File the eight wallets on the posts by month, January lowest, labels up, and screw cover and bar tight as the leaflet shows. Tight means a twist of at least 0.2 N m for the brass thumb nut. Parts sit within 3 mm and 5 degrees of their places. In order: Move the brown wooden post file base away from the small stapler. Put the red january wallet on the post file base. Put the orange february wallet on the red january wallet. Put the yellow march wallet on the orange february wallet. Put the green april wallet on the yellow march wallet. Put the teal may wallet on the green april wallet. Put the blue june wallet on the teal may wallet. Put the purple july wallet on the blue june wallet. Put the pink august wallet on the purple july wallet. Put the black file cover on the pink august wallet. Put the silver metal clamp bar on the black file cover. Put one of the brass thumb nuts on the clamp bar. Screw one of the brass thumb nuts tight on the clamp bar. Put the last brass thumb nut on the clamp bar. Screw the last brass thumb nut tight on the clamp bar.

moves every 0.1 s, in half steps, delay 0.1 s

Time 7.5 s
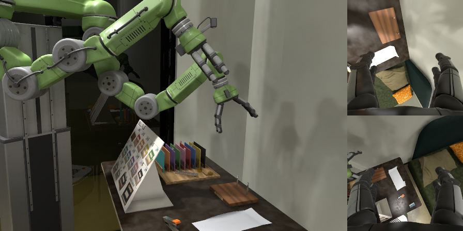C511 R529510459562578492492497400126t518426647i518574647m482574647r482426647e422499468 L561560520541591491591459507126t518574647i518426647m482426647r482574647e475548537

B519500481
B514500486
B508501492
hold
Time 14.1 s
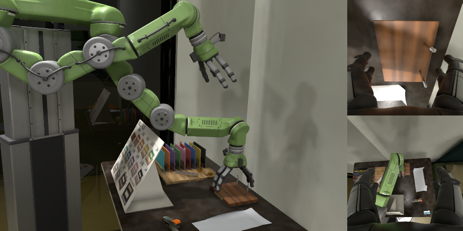C511 R538518513551583521530505405126t518426647i518574647m482574647r482426647e436497485 L562633537499600500595500532126t518587638i518421643m482421643r482579643e486558539

L497524501t500498502i500497499m500497499r500503499
R496498499 L497512501t500494503i500504502m500504502r500496502
Lt500503499i500492497m500492497r500508497
L496498499500498500500t500503499i500494497m500494497r500506497
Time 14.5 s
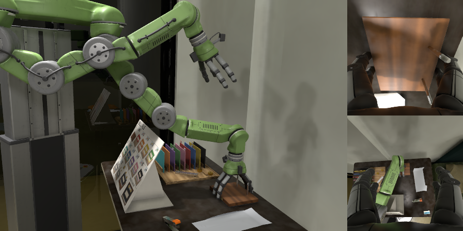C511 R538518513551583521530505405126t518426647i518574647m482574647r482426647e436497485 L562640538500600500595500532126t518581642i518421643m482422643r482578643e487557539

Li500494497m500494497
Lt500495504i500502502m500502502r500498502
Lt500491505i500505503r500496503
Lm500505503r500495503
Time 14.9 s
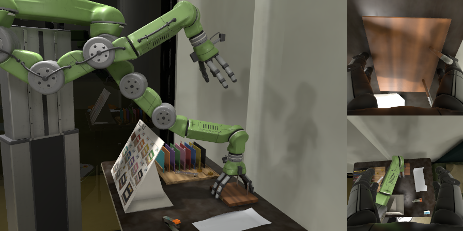C511 R538518513551583521530505405126t518426647i518574647m482574647r482426647e436497485 L562640538500600500594500533126t518583642i518417641m482417641r482583641e487557539

Lt500496502i500506504m500507504r500493504
Lt500503498i500505503m500507503r500493503
Li500506502m500506502r500494502
Lt500498500i500509503m500508503r500492503
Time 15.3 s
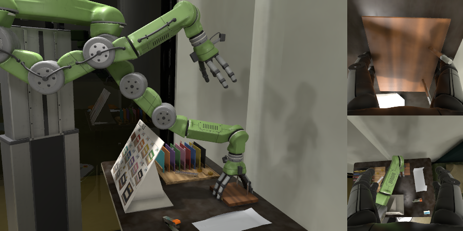C511 R538518513551583521530505405126t518426647i518574647m482574647r482426647e436497485 L562640538500600500594500533126t518577645i518423645m482423645r482577645e487557539

L497498501t500485505i500527507m500526507r500474507
Lt500473507i500544507m500543507r500455508
Lt500470506i500550505m500550505r500448506
Lt500471506
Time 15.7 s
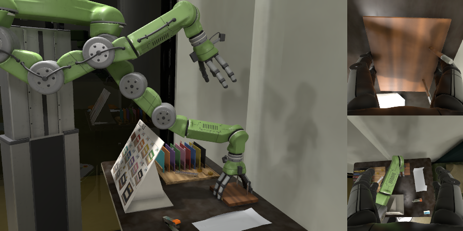C511 R537518513551583521530505405126t518426647i518574647m482574647r482426647e436497485 L562640537500600500594500533126t518575645i518428647m482428647r482575646e487557539

Li500549505
Lr500450506
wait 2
R497494501 L497494501
R496480499e504480501 L497480501e504480501
R496464499e503464499 L497462501e504464501
R493448500e504452501 L500442500e504456501
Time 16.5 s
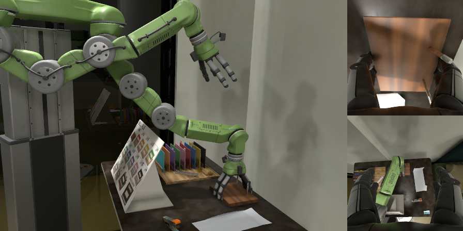C511 R538516513551584521530505405126t518426647i518574647m482574647r482426647e436496485 L562640538499600501594500533126t518575645i518428647m482428647r482575646e487557539

R490452500e504454501 L497436501e502458501
R490456500e504456501 L496442499e504458501
R491462499e504460501 L496450499e506456499
R494470498e504466501 L498462499e510454500
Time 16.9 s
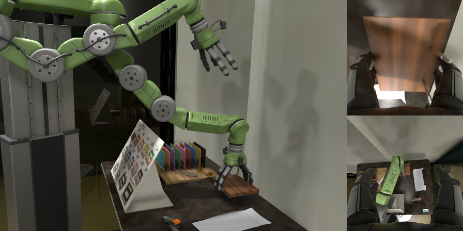C511 R538506513551583521530505405126t518426647i518574647m482574647r482426647e436486485 L562629538500600500594500533126t518575645i518428647m482428647r482575646e486549540

R497484498e504478501 L500478500e510464500
Le510480500
hold
hold
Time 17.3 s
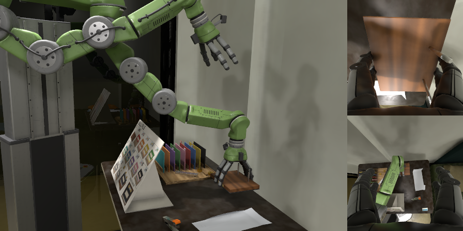C511 R538503513551584521530505405126t518426647i518574647m482574647r482426647e436482485 L562626538499600500594500533126t518575645i518428647m482428647r482575646e487542539

hold
L486490495
R493498500 L475490490501496498500
L458492483501490498500
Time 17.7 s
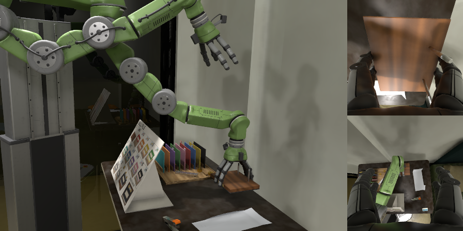C511 R538503513551583521530505405126t518426647i518574647m482574647r482426647e436482485 L562625537500600500594500533126t518575645i518428647m482428647r482575646e486543539

L443490478500486500500
L426494471500482500500
L419494466500480500500
L414494466500480500500
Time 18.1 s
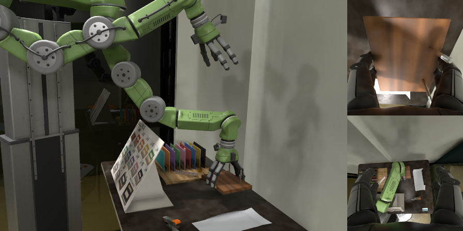C511 R538503513551584521530505405126t518426647i518574647m482574647r482426647e436482485 L551625533500600501591499542126t518575645i518428647m482428647r482575646e473551538

L417492465500480500500
L424494470499482502500
L436494473499486502500
L453496480500490500500
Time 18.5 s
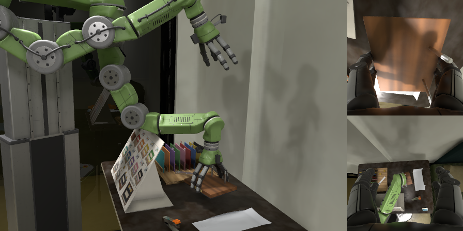C511 R538503513551584521530505405126t518426647i518574647m482574647r482426647e436482485 L534625525501600501583499555126t518575645i518428647m482428647r482575646e457558537

L470496487500494500500
L485494494
hold
hold
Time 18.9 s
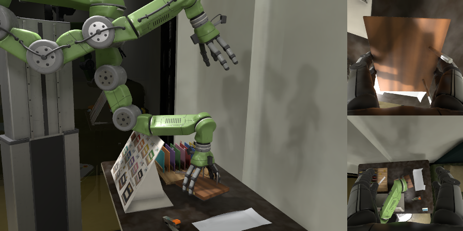C511 R538503513551584521530505405126t518426647i518574647m482574647r482426647e436482485 L527625522501600501580499560126t518575645i518428647m482428647r482575646e450560537

hold
hold
hold
hold
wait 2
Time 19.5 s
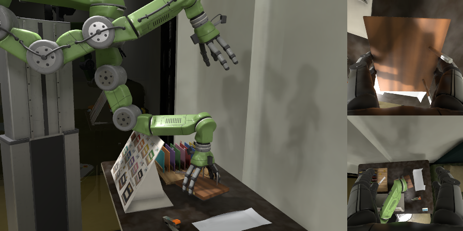C511 R538503513551583521530505405126t518426647i518574647m482574647r482426647e436482485 L527625522500600501580499559126t518575645i518428647m482428647r482575646e451559537

hold
hold
hold
hold
Le508474498
Le508474498
Le508474498
Le508474498
Le508474498
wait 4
L498494499
L500496500
L503500499
L504502501
L504502501
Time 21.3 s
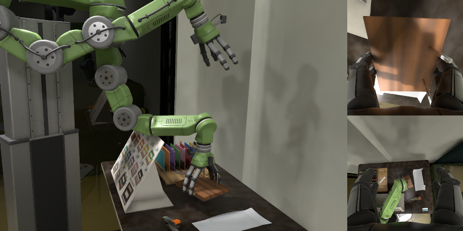C511 R538503513551583521530505405126t518426647i518574647m482574647r482426647e436482485 L527626522500600501580499559126t518575645i518428647m482428647r482575646e451559537

L504500501
L503500499502500501500t500473506m500549505
L503496499
hold
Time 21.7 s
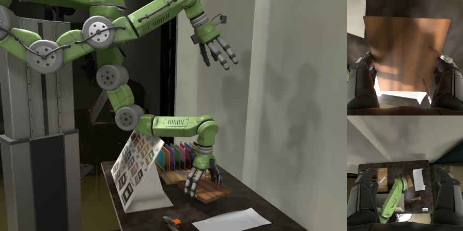C511 R538503513551583521530505405126t518426647i518574647m482574647r482426647e436482485 L529628522500600501580499559126t518575645i518428647m482428647r482575646e453559537

L496490499
L493488500
L490486500
L490484500498498499500
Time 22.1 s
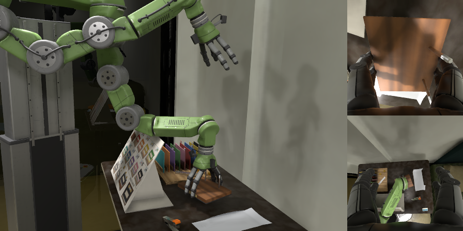C511 R538503513551583521530505405126t518426647i518574647m482574647r482426647e436482485 L529628522499600501580500559126t518575645i518428647m482428647r482575646e453559537

L490482500
L490482500
L490486500
L493488500
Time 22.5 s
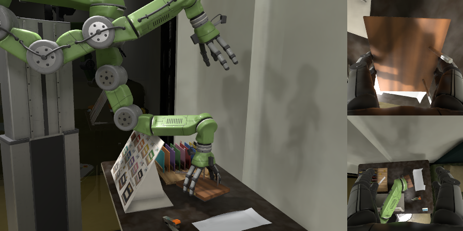C511 R538503513551583521530505405126t518426647i518574647m482574647r482426647e436482485 L527626523500600501580500560126t518575645i518428647m482428647r482575646e451559537

hold
Le508474498
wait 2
L498492499
L501492498 B499499500
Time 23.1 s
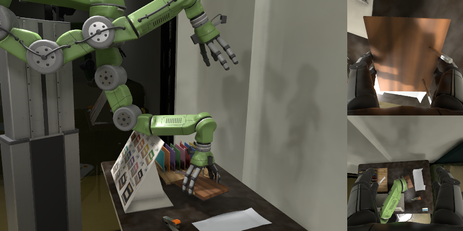C511 R538503513551583521530505405126t518426647i518574647m482574647r482426647e436482485 L527625523500600501580500560126t518575645i518428647m482428647r482575646e451559537

L506492499 B497498500
L509492497 B494497500
L512490496 B493496500
L515492496 B491495500
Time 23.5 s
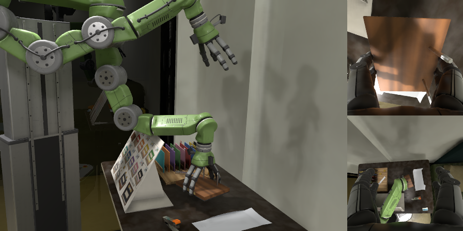C511 R537503513551584521530505405126t518426647i518574647m482574647r482426647e435482485 L527625522499600501580500560126t518575645i518428647m482428647r482575646e451559537

L521492495 B490494500
L523492494 B489493500
L526490494 B488492500
L526492494 B487492500
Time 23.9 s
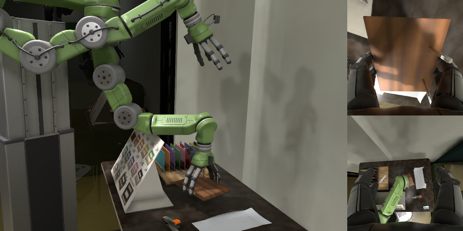C511 R532503515551583521530505405126t518426647i518574647m482574647r482426647e430482486 L527625522499600501580500560126t518575645i518428647m482428647r482575646e451558537

L527490492 B486492500
L529490493 B486492500
L528490495 B487492500
L526492494 B487492500
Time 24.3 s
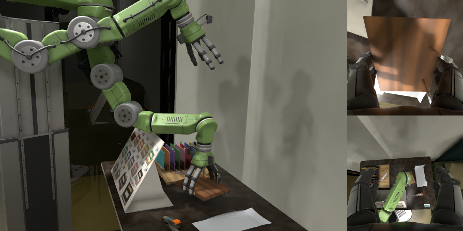C511 R525503516551583521530505405126t518426647i518574647m482574647r482426647e423482488 L527625522499600501580500560126t518575645i518428647m482428647r482575646e452555537

L525492493 B487492500
L525492493 B488493499
L521490495 B490494499
L518490495 B491495500
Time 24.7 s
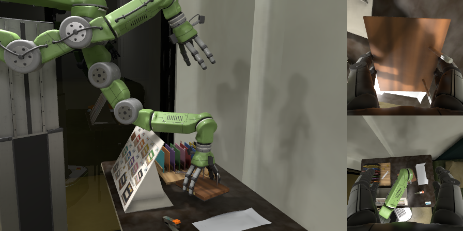C511 R519503517551583521530505405126t518426647i518574647m482574647r482426647e417482489 L527625522499600501580500560126t518575645i518428647m482428647r482575646e452552537

L515492496r500449506 B493495500
L511492498 B494496500
L506492499
B498499500
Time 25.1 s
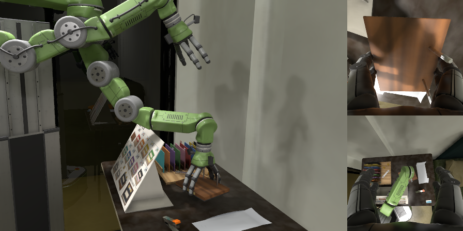C511 R515503518551583521530505405126t518426647i518574647m482574647r482426647e413482490 L527625522499600501580500560126t518575645i518428647m482428647r482575646e452550537

hold
L498492499
hold
hold
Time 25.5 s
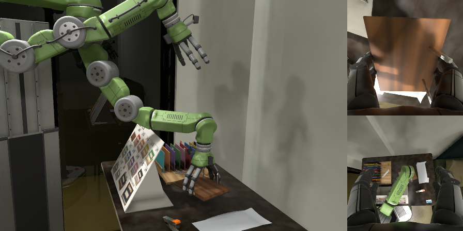C511 R515503518551583521530505405126t518426647i518574647m482574647r482426647e413482490 L527625522500600501580500560126t518575645i518428647m482428647r482575646e452550537

hold
R493496500 L496490499
R493488500e504488501 L496482499e506488499
R493480500e504478501 L497472501e506478499
R494478498e503476499 L497470501e506476499
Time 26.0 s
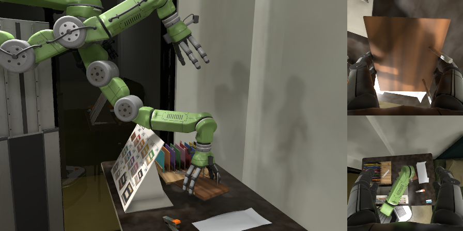C511 R514502518551584521530505405126t518426647i518574647m482574647r482426647e413481490 L527624522499600501580500560126t518575645i518428647m482428647r482575646e452549537

R493488500
hold
hold
hold
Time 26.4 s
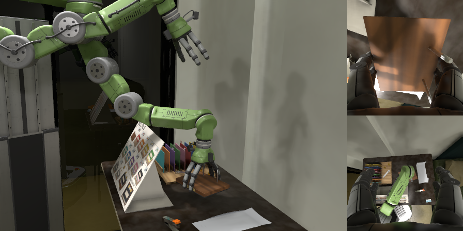C511 R514499518551583521530505405126t518426647i518574647m482574647r482426647e413479490 L527622522500600501580500560126t518575645i518428647m482428647r482575646e452547537

L497496501
L497504501
L497514501
L498524499
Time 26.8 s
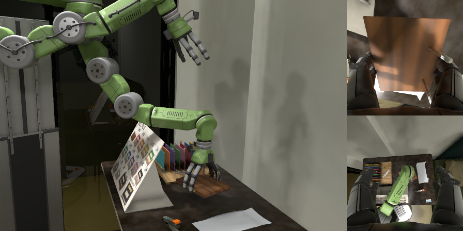C511 R514499518551583521530505405126t518426647i518574647m482574647r482426647e413479490 L527623522500600501580500560126t518575645i518428647m482428647r482575646e452547537

L498532499
R496498499 L498538499
L498538499
L497534501
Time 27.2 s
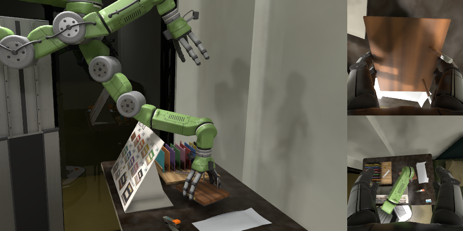C511 R514499518551583521530505405126t518426647i518574647m482574647r482426647e413479490 L527631522499600501580500560126t518575645i518428647m482428647r482575646e455545536

L497524501
L497514501
L497506501499500497500
L497504501t500481505i500537506m500537506r500461507
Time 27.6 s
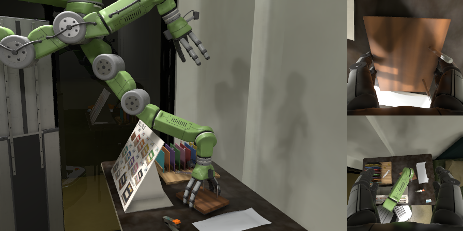C511 R515499518551583521530505405126t518426647i518574647m482574647r482426647e413479490 L528639522499600501580500560126t518575645i518428647m482428647r482575646e459543536

Lt500494502i500512504m500512504r500487504
Lt500501500i500500501m500500501r500501500
Lt500501500i500499500m500499500r500501500
Lt500501500i500499500m500499500r500501500
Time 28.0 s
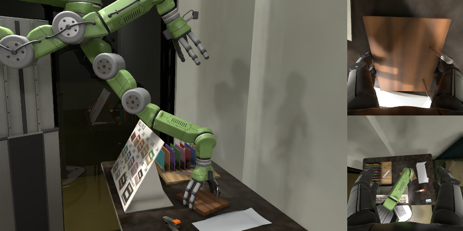C511 R514499518551583521530505405126t518426647i518574647m482574647r482426647e413479490 L528640522500600500580500560126t518576645i518426646m482426646r482576645e460542536

Lt500502500i500500499m500500499r500501500
Lt500505497i500496497m500496497r500504497
Lt500509494i500490493m500490493r500509494
Lt500506495i500489493m500490493r500507495
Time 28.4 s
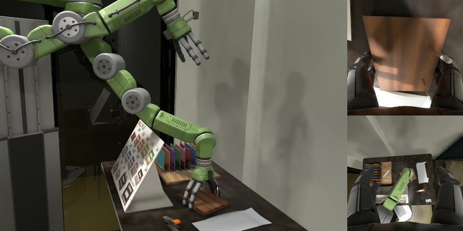C511 R514499518551583521530505405126t518426647i518574647m482574647r482426647e413479490 L528640522500600500580499560126t518580644i518423645m482423645r482579644e460542536

Lt500503498i500494497m500494497
Lr500501499
Lm500500501
hold
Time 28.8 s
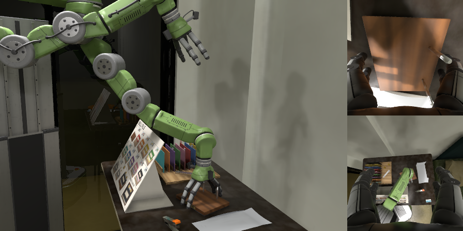C511 R514499518551583521530505405126t518426647i518574647m482574647r482426647e413479490 L528640522500600500580499560126t518586640i518414640m482414639r482586640e460542536

L496496499t500499500i500501500m500501500
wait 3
L496490499
L497480501
L496466502
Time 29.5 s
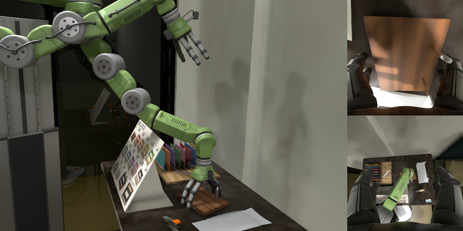C511 R514499518551583521530505405126t518426647i518574647m482574647r482426647e413479490 L528639522500600500580500560126t518585640i518415640m482415640r482585639e459543536

L498448503t500499501i500502501m500502501r500498501
L498428506t500493505i500508505m500507505r500492505
L500412507t500489507i500511507m500511507r500489507
L500410510t500489505i500510505m500511505r500490506
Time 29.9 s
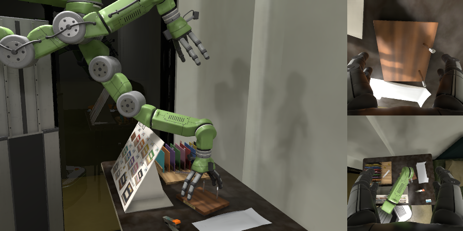C511 R514499518551583521530505405126t518426647i518574647m482574647r482426647e413479490 L528629523501600500580499560126t518583641i518417641m482417641r482583641e454546537

L502416511t500491502i500511503m500512503r500489503
L502436508t500494500i500504501m500504501r500495501
L501458506i500504500m500504500r500495500
L498478503t500504499i500505501m500506501r500495501
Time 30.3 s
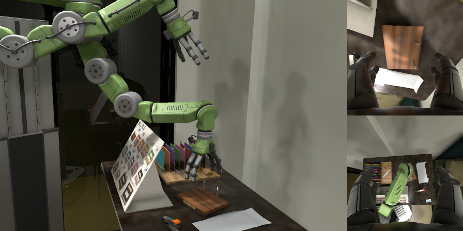C511 R514499518551583521530505405126t518426647i518574647m482574647r482426647e413478490 L529612525501600500580499560124t518570646i518430647m482430647r482570647e452546538

Lt500493504i500522504m500522504r500478504
L497498501t500499501i500502501m500502501r500497501
Lt500498500i500495499m500495499r500504499
Lm500489497
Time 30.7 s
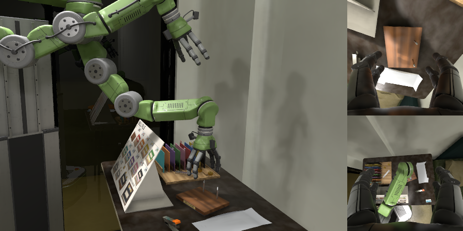C511 R514499518551583521530505405126t518426647i518574647m482574647r482426647e413479490 L529610525500600500580499560108t518566648i518442649m482443649r482557649e452546538

Li500495498m500494498r500506498 B507504500
B519511500
B531517500
B537520500
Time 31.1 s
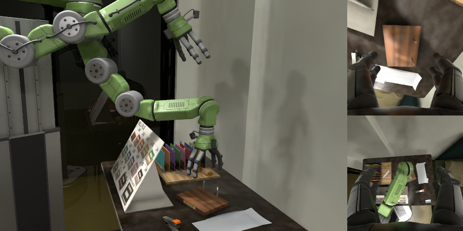C511 R516498517552583520530505405126t518426647i518574647m482574647r482426647e417478489 L531609524501600500580499560120t518568647i518433647m482432647r482567647e456546537

B538521501
B533518501
B522512500
hold
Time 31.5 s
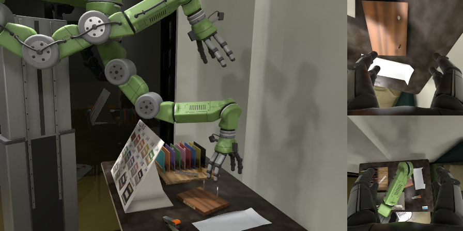C511 R538501512550584521530505405126t518426647i518574647m482574647r482426647e434478485 L551611520499600501580500560120t518568647i518432647m482432647r482568647e473546533

hold
hold
hold
hold
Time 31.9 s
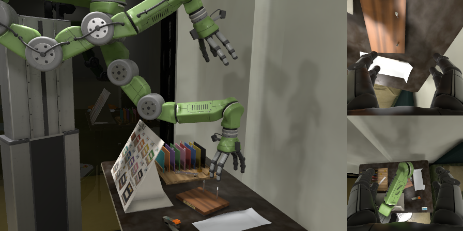C511 R536498513552583521531505405126t518426647i518574647m482574647r482426647e435479484 L551609520501600500580499560120t518568647i518432647m482432647r482568647e474546533

hold
hold
hold
hold
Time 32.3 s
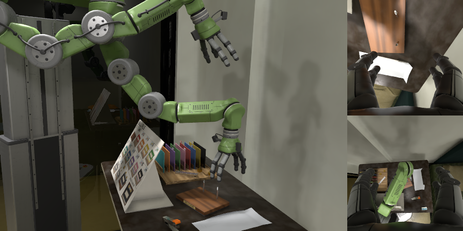C511 R539500512551584521530505405126t518426647i518574647m482574647r482426647e436478484 L553611519500600501580500560120t518568647i518432647m482432647r482568647e476546532

hold
R490498500 L494496501
R498510499e506504499 L500508500e508504498
R502520497e506514499 L501518498e506516499
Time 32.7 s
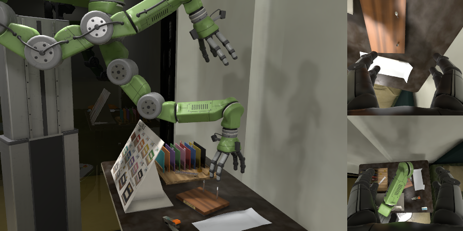C511 R537499512551583521530505405126t518426647i518574647m482574647r482426647e436479484 L551610519501600500580499560120t518568647i518432647m482432647r482568647e475546532

R502522497e503518499 L501520498e503520499
Re503510499 L498510499e503512499
R493498500
hold
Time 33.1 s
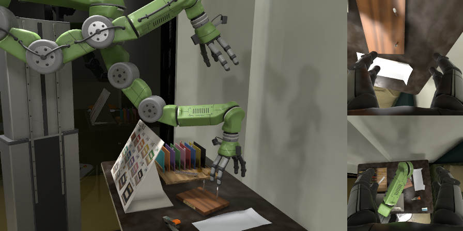C511 R538503512551584521530505405126t518426647i518574647m482574647r482426647e436482484 L552614519500600501580500560120t518568647i518432647m482432647r482568647e475549532

hold
hold
L499496512t500496500i500502500m500502500r500498500
L498494528499502497500t500491500i500508500m500508500r500492500
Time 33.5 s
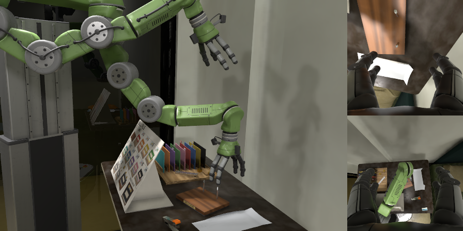C511 R537503512551583521530505405126t518426647i518574647m482574647r482426647e436482484 L552613519500600500580499560120t518568647i518432647m482432647r482568647e475549532

L495490553496504495500t500488500i500512500m500512500r500488500
L490486575495506494500t500491500i500511500m500511500r500488500
L485480596494508491500t500494500i500511500m500511500r500488500
L481480608496510488500t500496500i500512500m500512500r500488500
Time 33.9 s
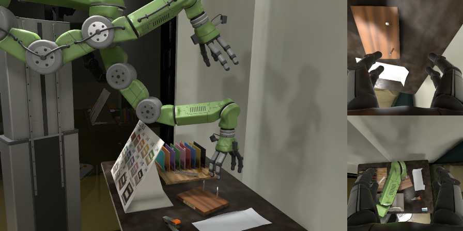C511 R538503512551583521530505405126t518426647i518574647m482574647r482426647e436482484 L551612530503600498582499558097t518557647i518443647m482443647r482557647e472551537

L478478613498510489500t500495500i500511500m500512500r500488500
L473478613499510487500t500494500i500512500m500512500r500488500
L467478608501510488500t500492500i500512500m500512500r500488500
L461478607502508487500t500491500i500511500m500510500r500495500
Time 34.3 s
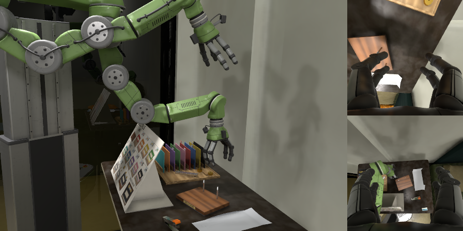C511 R537503512551583521530505405126t518426647i518574647m482574647r482426647e436482484 L547607553512599494585493552078t518550647i518456647m482457647r482543647e464554545

L455476605505508486500t500491500i500505500m500505500r500495500
R494498501 L447474602507510486500t500491500i500503500m500503500r500496500
L442472598507510486500t500499500i500502500m500502500r500498500
L437472595509508487500t500493499i500513498m500513498r500487498
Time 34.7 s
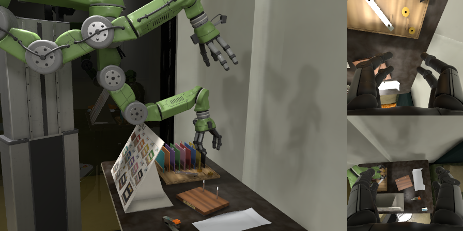C511 R538503512551583521530505405126t518426647i518574647m482574647r482426647e436482484 L538602576522597496587482545058t518539647i518466647m482465647r482535647e454556550

L434472593512508486500t500497500i500501500m500501500r500499500
L430474588513508487500t500495500
L425472582517508490500
L421470577518506491500
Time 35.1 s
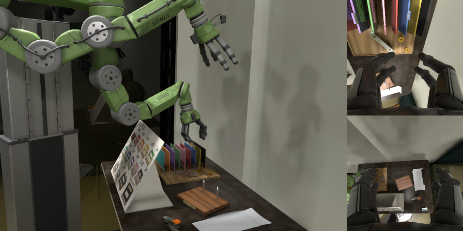C511 R537503512551583521530505405126t518426647i518574647m482574647r482426647e436482484 L525596596532595501588470538049t518535647i518470647m482470646r482531646e445557550

L425472567516506491500
L435478555515504493500
L452484538511504495500
L470490523508502498500
